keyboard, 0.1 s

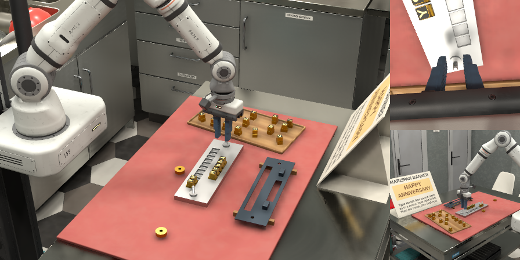R 62 1034 1617, 0 100 -1, -85 1 53, 23. Base. Camera 1982, -1 53 85, 100 2 0

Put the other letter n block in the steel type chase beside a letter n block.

> d13 w24 e1
